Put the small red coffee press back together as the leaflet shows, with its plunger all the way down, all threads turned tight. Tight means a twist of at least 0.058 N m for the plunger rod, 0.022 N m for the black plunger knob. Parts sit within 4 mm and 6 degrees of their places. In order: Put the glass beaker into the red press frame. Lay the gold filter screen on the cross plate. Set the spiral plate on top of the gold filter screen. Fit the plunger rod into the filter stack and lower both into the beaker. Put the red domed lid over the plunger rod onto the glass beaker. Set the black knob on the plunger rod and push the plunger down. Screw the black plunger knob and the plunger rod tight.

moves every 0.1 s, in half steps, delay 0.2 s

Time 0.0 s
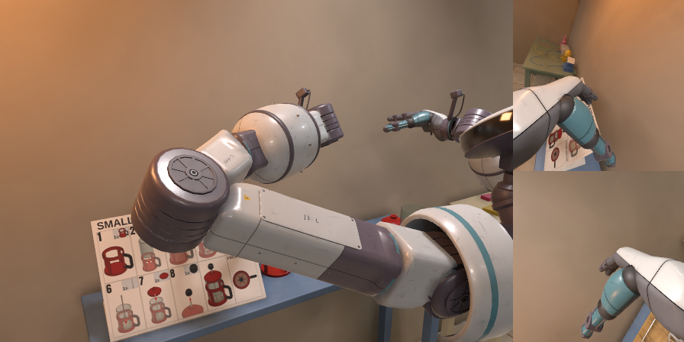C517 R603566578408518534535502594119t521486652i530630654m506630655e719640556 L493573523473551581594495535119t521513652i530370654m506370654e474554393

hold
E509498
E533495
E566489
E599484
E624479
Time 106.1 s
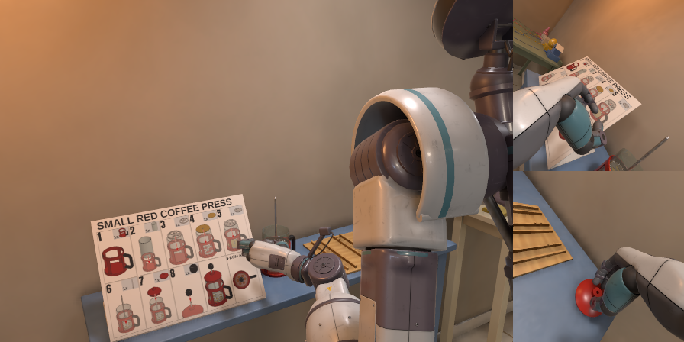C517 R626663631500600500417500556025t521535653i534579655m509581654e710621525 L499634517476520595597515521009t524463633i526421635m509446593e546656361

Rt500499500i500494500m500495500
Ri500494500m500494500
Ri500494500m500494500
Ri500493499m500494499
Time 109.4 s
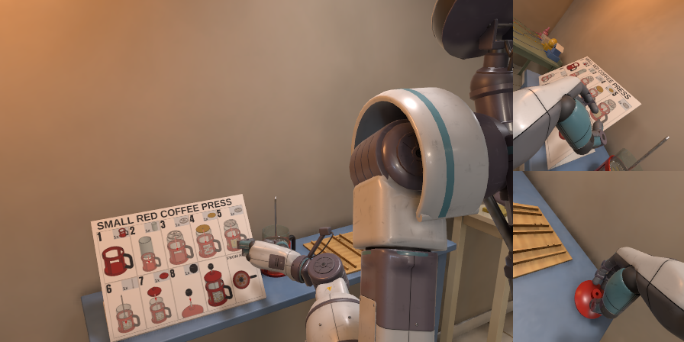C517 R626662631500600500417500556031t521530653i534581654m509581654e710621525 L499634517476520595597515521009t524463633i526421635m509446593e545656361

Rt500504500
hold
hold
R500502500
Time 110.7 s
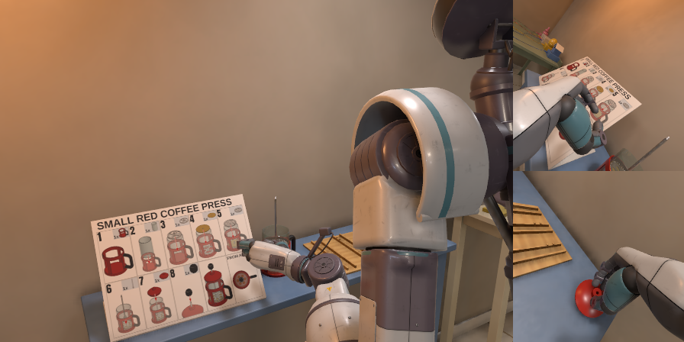C517 R626663631500600501417499556020t521535654i534575655m509576654e710621525 L499634517476520595597515521009t524463633i526421635m509446593e546656361

Ri499494500m500495500
Ri499493499m500495500
Ri500492499m500499500
Rt501506499i499496499m500499500
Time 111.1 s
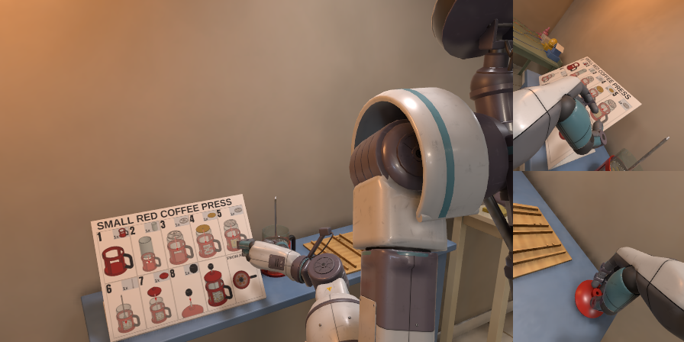C517 R625662631499600501417499556017t521534654i534573656m509571655e710621525 L499634517476520595597515521009t524463633i526421635m509446593e546656361

Rt501513497i499495498m499498498
Rt501517496i498492497m499494497
Rt502518495i498491496
hold
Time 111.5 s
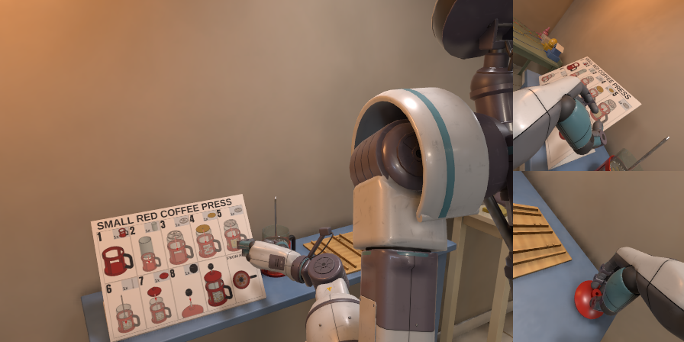C517 R626662631499600501417499556016t521534654i534572656m509569654e710621525 L499634517476520595597515521009t524463633i526421635m509446593e546656361

hold
R499502502500500500500
hold
hold
hold
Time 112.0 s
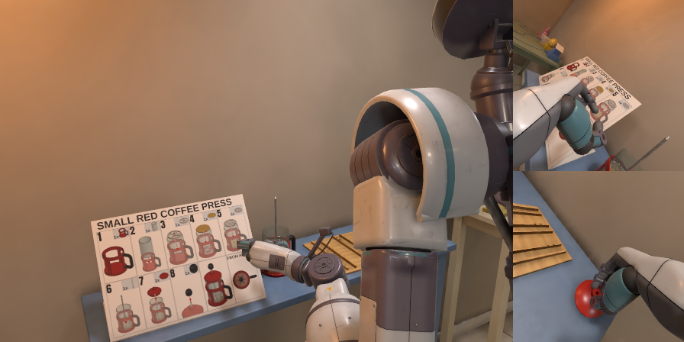C517 R626662631499600501417498556012t521536653i534569654m509568654e710622524 L499634517476520595597515521009t524463633i526421635m509446593e545656361

hold
Rt500512497i499494498m500496498
Rt500505499i500498499m500498499
Rt500499500i500501500m500501500
hold
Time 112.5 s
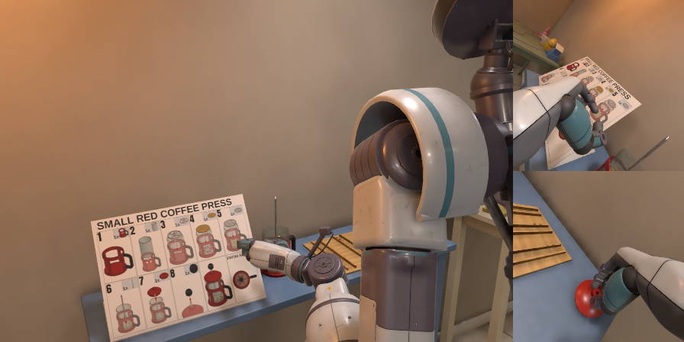C517 R626662631499600501417499556012t521536653i534569654m509569654e710621525 L499634517476520595597515521009t524463633i526421635m509446593e545656361

Rt500499500i500501500m500501500
Ri500501500m500501500
Rt500498500i500503500m500503500
Rt500495500i500508500m500508500
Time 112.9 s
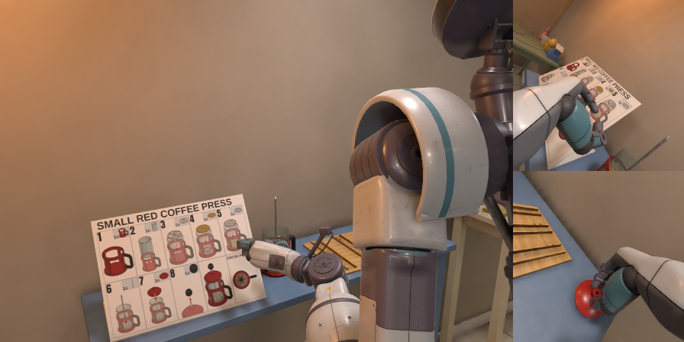C517 R626662631499600501417499556016t521534653i534571654m509570654e710621525 L499634517476520595597515521009t524463633i526421635m509446593e545656361

Rt500496500i500512500m500512500
Rt500499500i499512500m500508501
R500502500t500502500i500504500
R500508500t500504500i500499500
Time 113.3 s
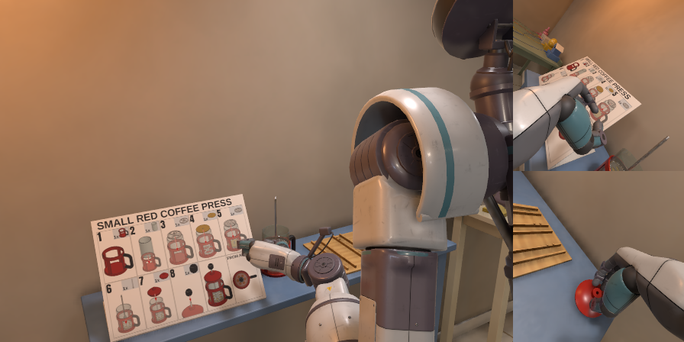C517 R626663631499600501417499556031t521530653i534582654m509581654e710621525 L499634517476520595597515521009t524463633i526421635m509446593e545656361

R501516498499500497500t500504500i500500501m500499500
R501518498t500507500i500498500m500496500
Ri500495500
hold
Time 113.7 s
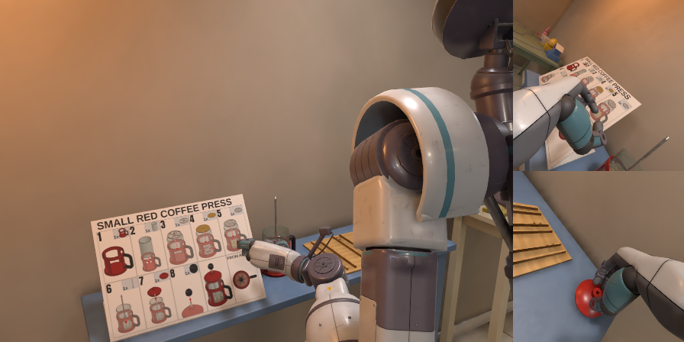C517 R625663631500600501417499556029t521532654i534582655m509581654e709621525 L499633517476520595597515521009t524463633i526421635m509446593e546656361

Rt500509499i500495500m500495500
Ri500495500m500494500
Rt500510499i500495500
Rt500510499i500495500
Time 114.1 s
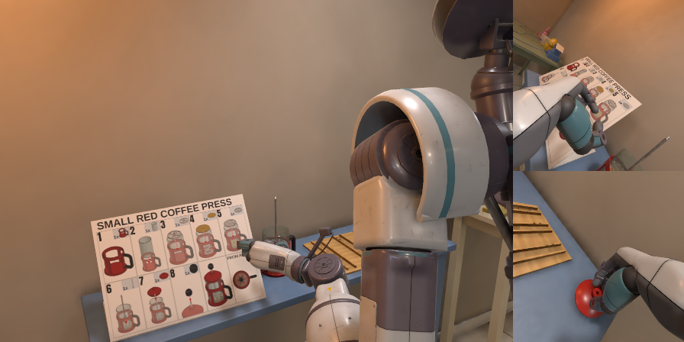C517 R625663631500600501417499556025t521533654i534576655m509581655e709621525 L499634517476520595597515521009t524463633i526421635m509446593e546656361

Rt500506499i500494500m500493499
Ri500493500m500492499
Ri499492499
Ri499492499m500492499
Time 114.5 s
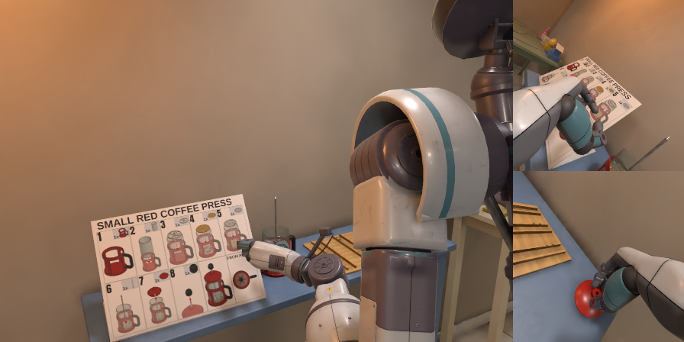C517 R625662631499600501417499556021t521534655i534572656m509578656e709621525 L499634517476520595597515521009t524463633i526421635m509446593e546656361

Rm500492499
hold
Rm500492498
Rm500491498
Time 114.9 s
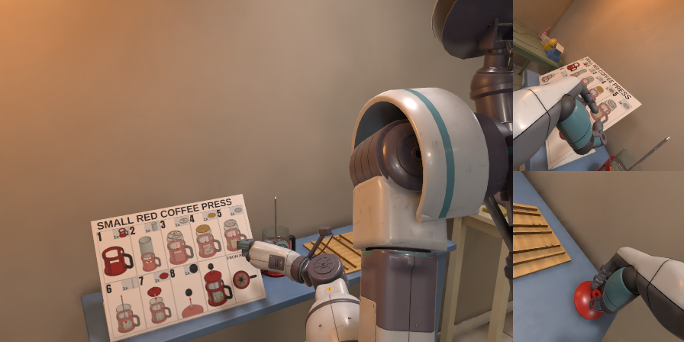C517 R625662631499600502417498556020t521532655i534568656m509576656e709621525 L499634517476520595597515521009t524463633i526421635m509446593e546656361

hold
Rm500494499
Rt501511498i499494498m500500499
Rt501516496i498492497m499498498
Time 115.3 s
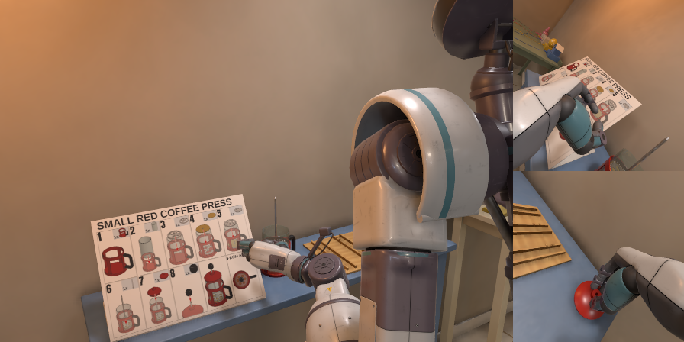C517 R625662631499600501417498556015t521532655i534568656m509568655e710622525 L499634517476520595597515521009t524463633i526421635m509446593e546656361

R503522497t502521494i498489496m499495497
Rt502523494m499494498
hold
hold
R501504498
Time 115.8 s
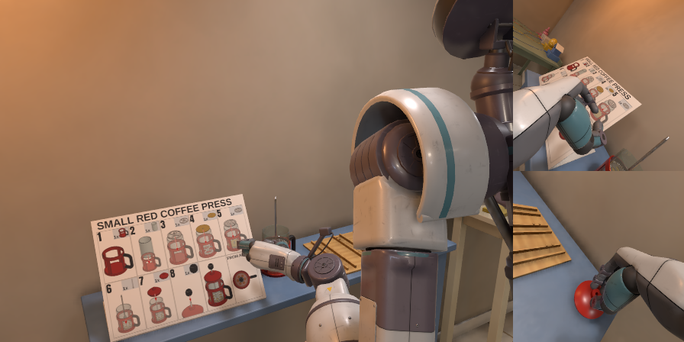C517 R626662631498600501417498556012t521535654i535568656m508566653e710622524 L500633517476520595597515521009t524463633i526421635m509446593e545656361

R497484497
R481458490497496497500
R461436479499492497500t502517496i497491497m500495498
R439438465500488500500t502518495m500495497
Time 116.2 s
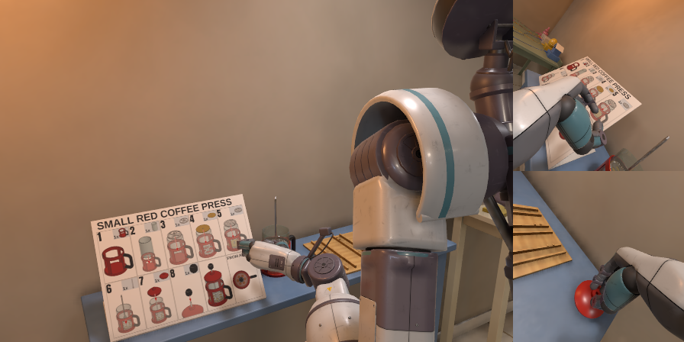C517 R625660631499600500417499556011t520536654i535567656m508567654e710620526 L500634517476520595597515521009t524463633i526421635m509446593e545656361

R423452456500484500500
R416460453498482499500i497490496
R415460455498482499500
R415458455500482500500t503519495i497489496m500494497
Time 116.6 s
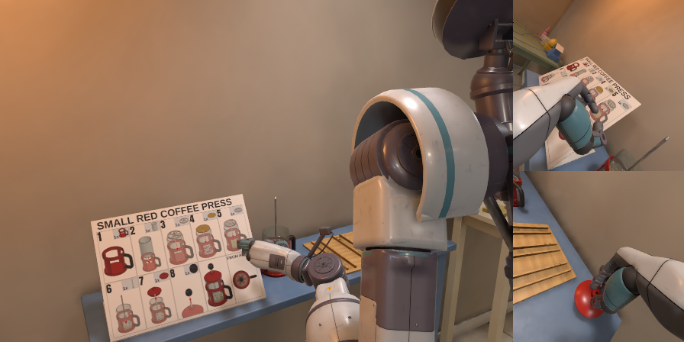C517 R611648623500600501412500547011t520536654i535567656m509568654e705619529 L499633517476520595597515521009t524463633i526421635m509446593e546656361

R414460451498482499500
R416458453497482501500
R416456453499482502500
R416460453500482500500
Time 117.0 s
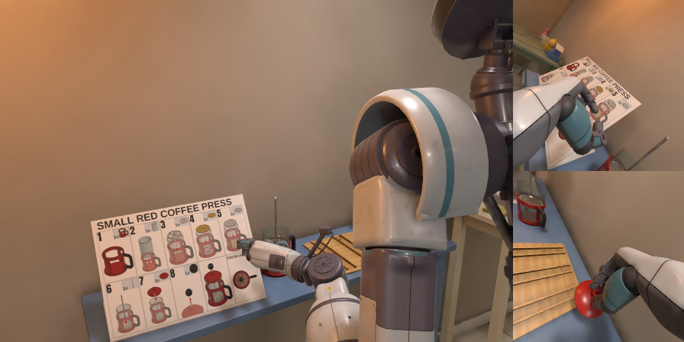C517 R593639613501600500407501536011t521536654i536567656m509568654e696618534 L500633517476520595597516521009t524463633i526421635m509446593e546656361

R415458455500484500500
R414458452497482501500
R414458452497482501500
R416458453500482500500
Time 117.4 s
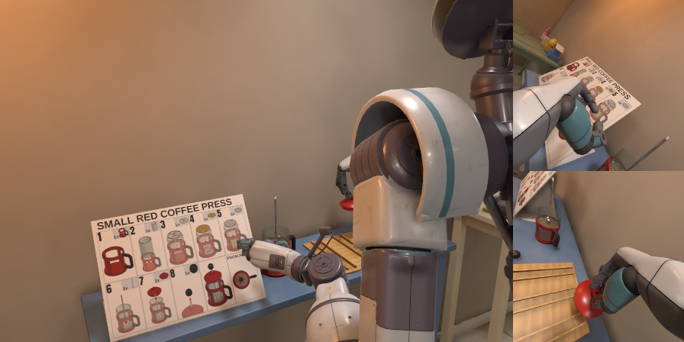C517 R575630603500600500403500523011t521536654i536567656m509568654e684616539 L500633517476520595597516521009t524463633i526421635m509446593e546656361

R416458453500482500500
R417456454499482502500
R416458453499484502500
R416458453500484500500
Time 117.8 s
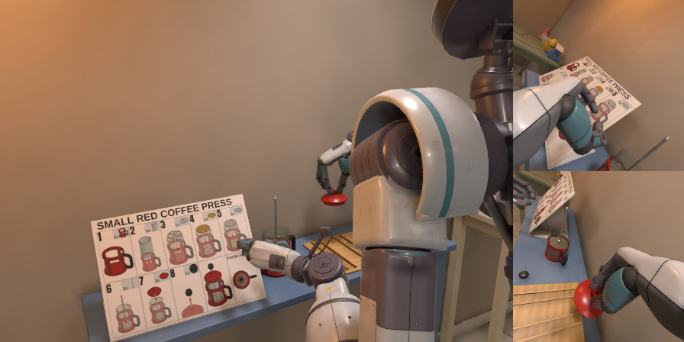C517 R557621593500600500401500510011t521536654i536567656m509568654e670613544 L499634517476520595597516521009t524463633i526421635m509446593e546656361

R414458452500482500500
R416458453499482502500
R415458455499482502500
R416456453500482500500
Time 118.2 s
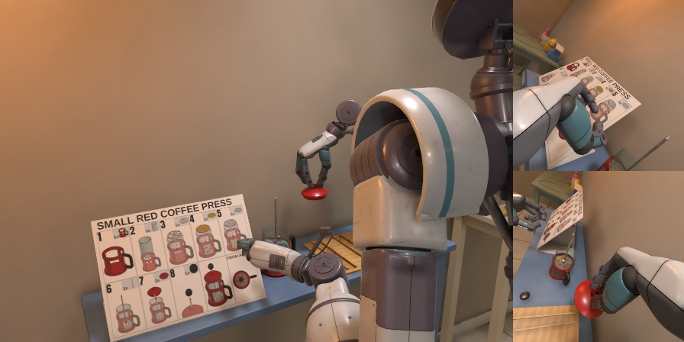C517 R539612583500600500400500497011t521536654i536567656m509568654e655608547 L499634517476520595597516521009t524463633i526421635m509446593e546656361

R416456453500482500500
R419460455500484500500
R426464460499486502500
R443472469499488502500
